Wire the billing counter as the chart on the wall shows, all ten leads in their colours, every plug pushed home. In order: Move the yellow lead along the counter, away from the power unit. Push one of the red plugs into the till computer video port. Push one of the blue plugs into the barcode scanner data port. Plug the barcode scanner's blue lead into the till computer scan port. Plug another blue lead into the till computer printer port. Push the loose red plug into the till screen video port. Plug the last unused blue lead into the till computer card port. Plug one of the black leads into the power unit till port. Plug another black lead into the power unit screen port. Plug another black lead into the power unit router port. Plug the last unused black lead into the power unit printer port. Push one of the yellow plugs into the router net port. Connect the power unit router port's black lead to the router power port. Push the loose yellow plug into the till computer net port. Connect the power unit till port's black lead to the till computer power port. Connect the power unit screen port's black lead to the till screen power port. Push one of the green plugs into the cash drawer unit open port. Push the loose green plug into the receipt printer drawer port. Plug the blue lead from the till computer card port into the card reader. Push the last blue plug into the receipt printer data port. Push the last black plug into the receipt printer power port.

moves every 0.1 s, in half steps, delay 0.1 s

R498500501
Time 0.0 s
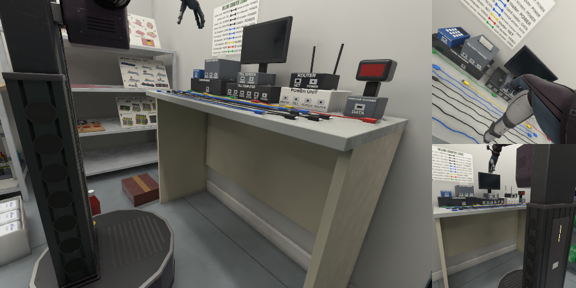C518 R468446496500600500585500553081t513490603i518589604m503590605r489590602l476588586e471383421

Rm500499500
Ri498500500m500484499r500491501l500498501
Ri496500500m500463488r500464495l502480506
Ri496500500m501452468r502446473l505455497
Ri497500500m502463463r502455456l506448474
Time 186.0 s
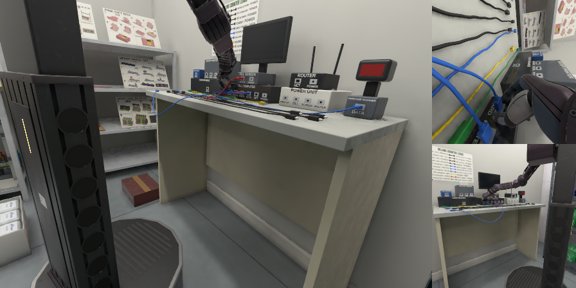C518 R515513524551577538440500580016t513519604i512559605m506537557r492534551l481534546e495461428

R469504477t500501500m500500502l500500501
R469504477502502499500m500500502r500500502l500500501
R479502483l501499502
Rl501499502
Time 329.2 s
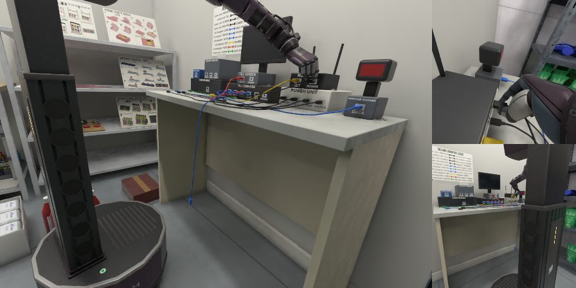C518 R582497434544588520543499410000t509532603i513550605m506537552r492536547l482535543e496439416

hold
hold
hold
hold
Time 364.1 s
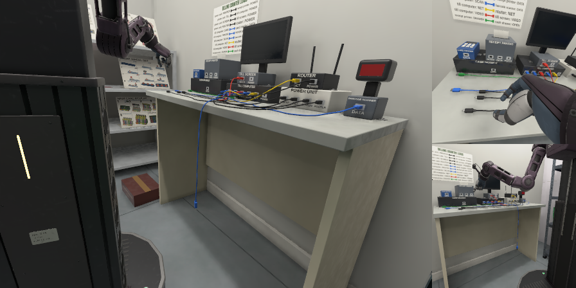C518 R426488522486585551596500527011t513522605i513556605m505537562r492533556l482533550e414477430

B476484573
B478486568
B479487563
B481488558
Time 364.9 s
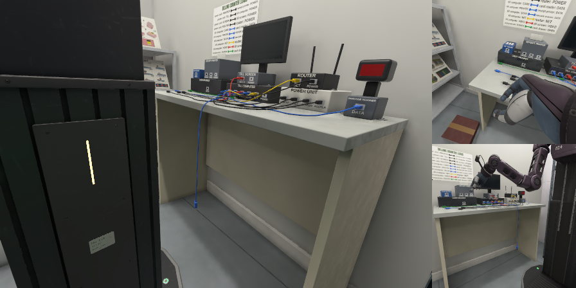C518 R392488513470585544582500557011t513522605i513556605m505537562r492533556l482533550e411477423

B491495526
B494497517
B497498509
hold
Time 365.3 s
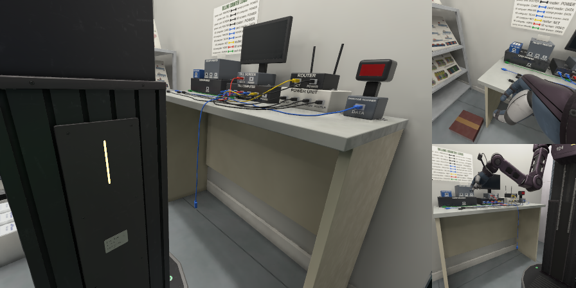C518 R385488510467585541578500563011t513522605i513556605m505537562r492533556l482533550e410477421

hold
hold
hold
hold
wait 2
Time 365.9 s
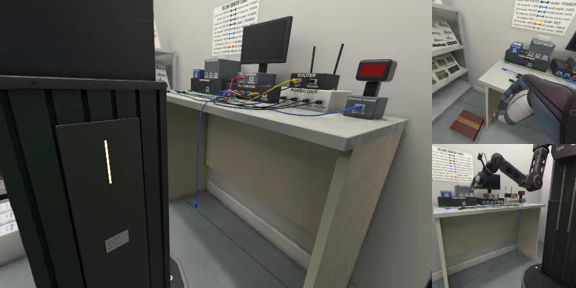C518 R385488510467585541578500563011t513522605i513556605m505537562r492533556l482533550e410477421

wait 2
R511502506
R526506519e526504519
R553514537500502500500e538504529
R573520552e537502531
R583522559500504500500e538500533
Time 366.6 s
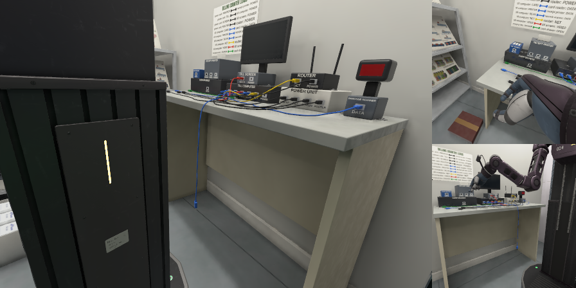C518 R390489514467585541578500562011t513522605i513556605m505537562r492533556l482533550e414477424

R585522560e548498542
R586522561e561496546
R589522562500502500500e561492546
R589522562500504500500e554488545
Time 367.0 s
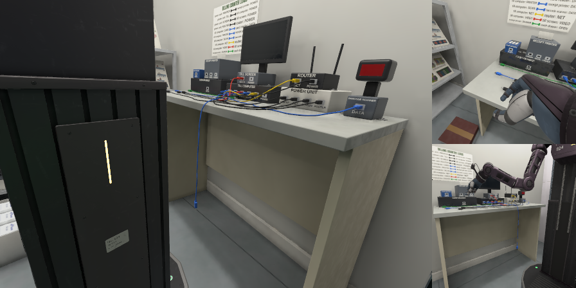C518 R407494527468585542579500561011t513522605i513556605m505537562r492533556l482533550e423477432

R586520561
R586520561502504499500
R586520561
R586522561502504499500
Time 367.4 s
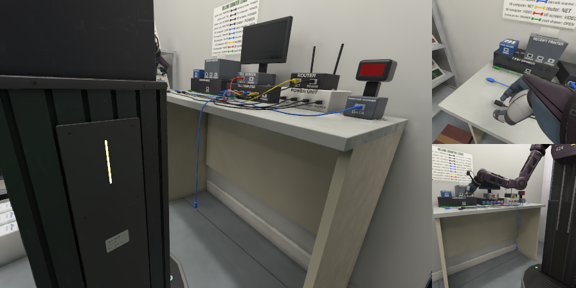C518 R426499541469585542581500559011t513522605i513556605m505537562r492533556l482533550e435473443

R586522561
R584524558500504500500
R583528545
R574538516
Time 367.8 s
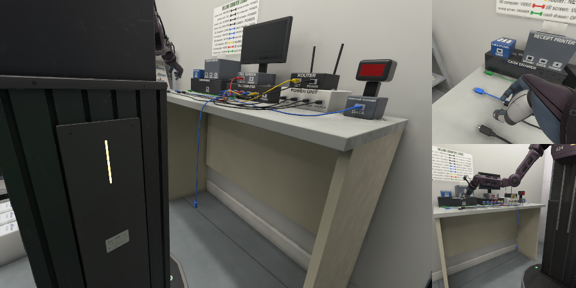C518 R443504553469585543582500557011t513522605i513556605m505537562r492533556l482533550e442466453

R559548485502502499500
R541544470
R526532470500502500500
R513518481
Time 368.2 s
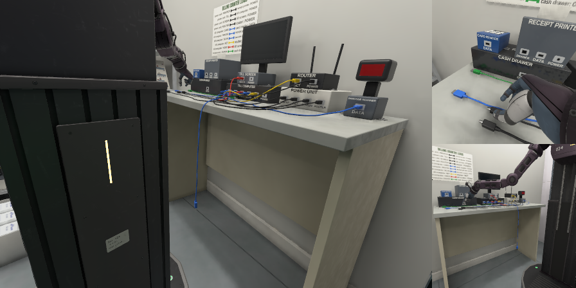C518 R454513552470585544582500557011t513522605i513556605m505537562r492533556l482533550e447467451

R502508490
R498502496
hold
hold
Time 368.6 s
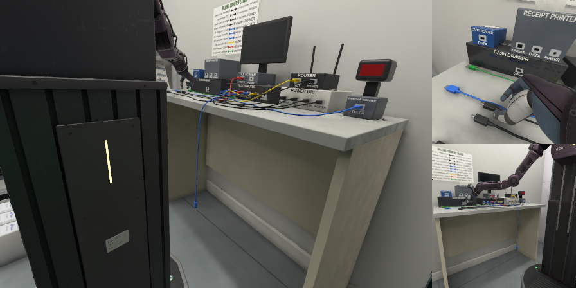C518 R455515550470585544583500556011t513522605i513556605m505537562r492533556l482533550e447467450

hold
hold
R514500478
R530502455502498499500e539522455
R547506430502494499500
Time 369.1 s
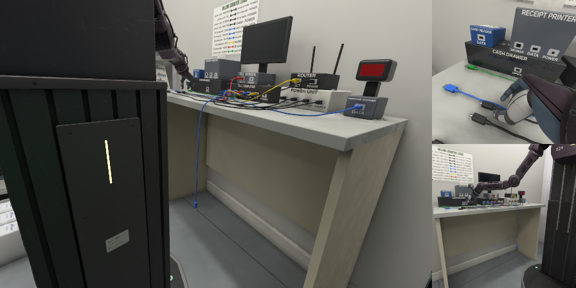C518 R457515548470585543583500556011t513522605i513556605m505537562r492533556l482533550e448468449

R555506419500492500500
R552514423500494500500
R542518438500496500500
R524522462
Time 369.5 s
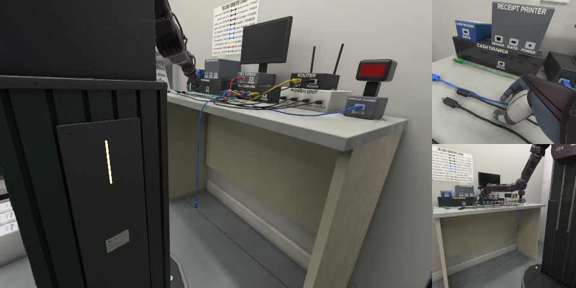C518 R467517534469585543580500560011t513522605i513556605m505537562r492533556l482533550e459473434

R510520484
R488514512
R471506538
R456500558
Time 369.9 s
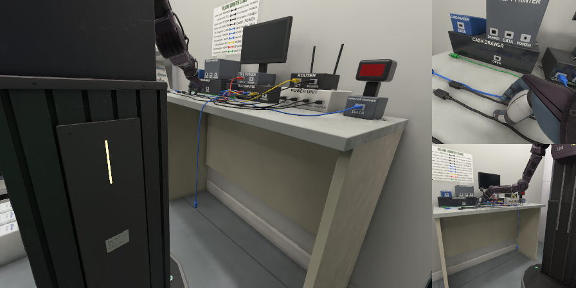C518 R467520534468585542580500560011t513522605i513556605m505537562r492533556l482533550e459474433

R451500565
R452500567
R456498562t499500500
R462498555
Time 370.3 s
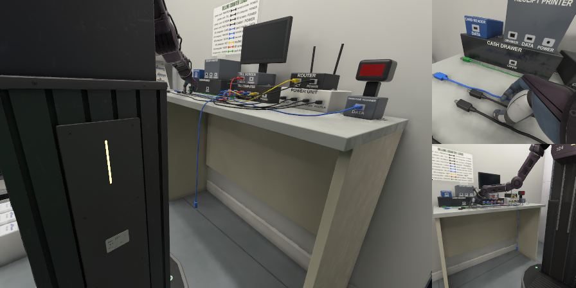C518 R458521546468585542580500560011t513523605i513556605m505537562r492533556l482533550e450469447

R469498548
R479498534
R485498520
R491498509
